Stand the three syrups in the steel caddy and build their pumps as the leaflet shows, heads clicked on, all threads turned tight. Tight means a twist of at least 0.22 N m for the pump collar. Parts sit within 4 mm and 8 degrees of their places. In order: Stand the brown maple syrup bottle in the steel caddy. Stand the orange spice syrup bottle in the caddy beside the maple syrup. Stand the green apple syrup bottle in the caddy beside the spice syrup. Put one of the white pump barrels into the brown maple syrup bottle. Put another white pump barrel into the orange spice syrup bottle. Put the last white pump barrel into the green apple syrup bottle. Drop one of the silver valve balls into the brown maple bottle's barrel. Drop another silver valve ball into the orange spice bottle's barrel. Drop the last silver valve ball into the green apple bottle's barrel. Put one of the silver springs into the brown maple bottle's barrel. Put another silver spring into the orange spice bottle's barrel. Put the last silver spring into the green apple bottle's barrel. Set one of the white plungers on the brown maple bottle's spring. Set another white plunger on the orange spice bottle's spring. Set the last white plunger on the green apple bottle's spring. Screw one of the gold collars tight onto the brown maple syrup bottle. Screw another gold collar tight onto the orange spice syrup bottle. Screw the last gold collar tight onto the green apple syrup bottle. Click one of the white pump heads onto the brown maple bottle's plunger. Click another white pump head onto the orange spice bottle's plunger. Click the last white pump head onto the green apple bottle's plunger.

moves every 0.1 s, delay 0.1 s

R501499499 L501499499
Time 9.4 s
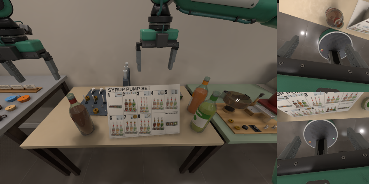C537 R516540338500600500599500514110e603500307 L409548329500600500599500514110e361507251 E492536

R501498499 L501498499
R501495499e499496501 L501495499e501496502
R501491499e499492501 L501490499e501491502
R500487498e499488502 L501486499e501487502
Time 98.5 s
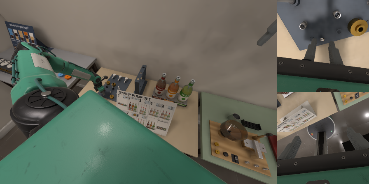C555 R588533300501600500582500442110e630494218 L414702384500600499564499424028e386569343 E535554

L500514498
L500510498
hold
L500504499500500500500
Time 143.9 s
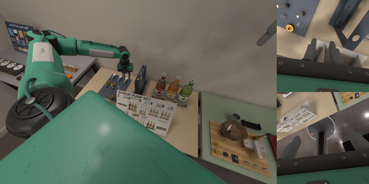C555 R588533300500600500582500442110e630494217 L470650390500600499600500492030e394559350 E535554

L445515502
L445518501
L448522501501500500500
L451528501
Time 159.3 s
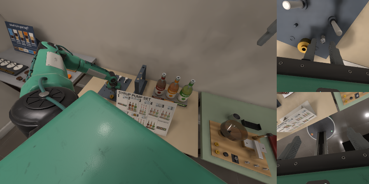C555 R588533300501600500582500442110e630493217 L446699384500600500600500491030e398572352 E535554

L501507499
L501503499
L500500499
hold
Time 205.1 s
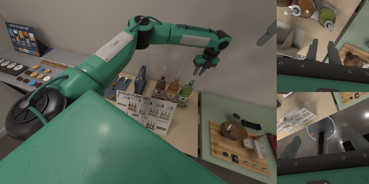C555 R587533300500600500582500442110e629494217 L591616361500600500600500492024e498547357 E535554

L475507467
L482505476
L488503484
L494501492
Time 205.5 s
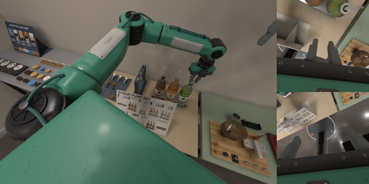C555 R587533300500600500582500442110e629493218 L583618350501600500600499492024e492546360 E535554

hold
hold
hold
L499500499
R498503499 L499503499
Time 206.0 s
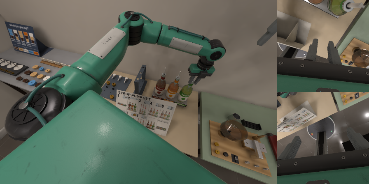C555 R587533300500600500582500442110e629493217 L583619350500600500600500492024e492546360 E535554

R499509499e500510503 L499509500e503510499
R499516499e500519503 L499515500e502517499
R499521500e500523503 L499521499e502523499
R499525500e502524503 L499525499e502526499
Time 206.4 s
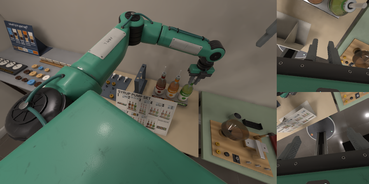C555 R587533300500600500582500442110e629495218 L583619350500600500600500492024e492547360 E535554

R499523499e501523503 L498523500e502524499
R498521499e501523502 L498521500e502524499
R498519499e500522502 L499519499e502523499
R498519499e500521502 L499519499e502522499
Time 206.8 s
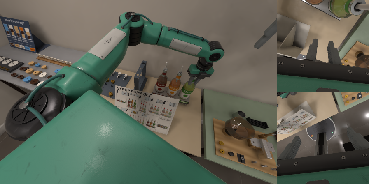C555 R587535300500600500582500442110e630495218 L583620350500600500600500492024e492548360 E535554

R499519499e500521502 L499519499e502522499
R499520499e500522503 L499520500e502523499
R499520499e500522503 L499520500e502523499
R499520499e500522503 L499520499e502523499
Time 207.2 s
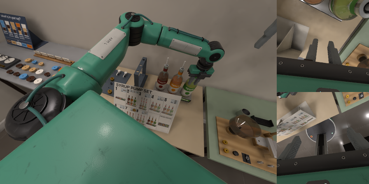C555 R587535300500600500582500442110e630495218 L583620350500600500600500492024e492548360 E535554

R498519499e500521503 L499519499e502522499
R498518499e500521503 L498518499e502521499
R499513500e498519502 L498513499e501518499
R499507500e498512502 L499507500e502512499
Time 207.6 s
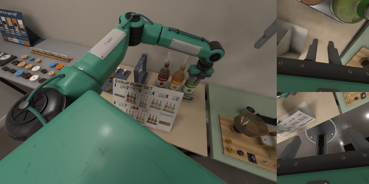C555 R587534300500600500582500442110e629495218 L583620350500600500600500492024e492547360 E535554

R498501499 Le503505499
L499498499
hold
hold
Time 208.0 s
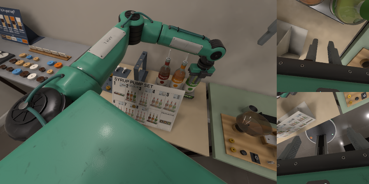C555 R587533300500600500582500442110e629493218 L583618350500600500600500492024e492545360 E535554

R499501500500500500480 L499499500500500500530
R496504502502499499500 L498494500
R491508504504498497500 L494489500
R483515507508497494500 L484490503500498500500
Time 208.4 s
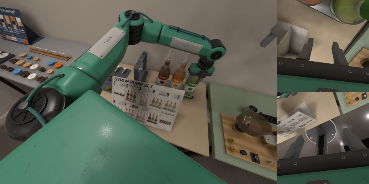C555 R587534301502600502582500443090e629493218 L582617350500600500600500492054e491544360 E535554

R476522511513496492500 L473494505500497500500
R468530516517494489500e493495510 L460500509500495500500
R463535519520493488500e488492515 L450506511500494500500
R461537521522493488500e485491520 L444508513500494500500
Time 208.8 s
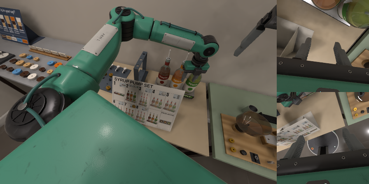C555 R576546307515596523586499449090e625491222 L569616353500600500600500498054e476543366 E535554

R461538521523492489500e481491527 L442509513500494500500
R461538520522492490500e476491534 L444509512500494501500
R463540518521493491500 L444509512500494501500
R467543515519494493500 L444509512500494501500
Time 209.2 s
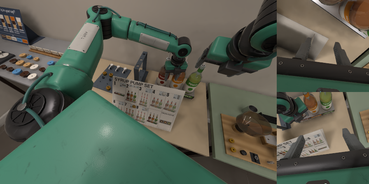C555 R560563316525580554591499459090e615487237 L545620358500600500600500507054e452544369 E535554

R472546512517494494500 L444508512500494500500e446505497
R478550509514495495500 L444508513500494500500e447502493
R483552507510497497500 L445508512500494501500
R490549504506498499500 L446508511500494501500
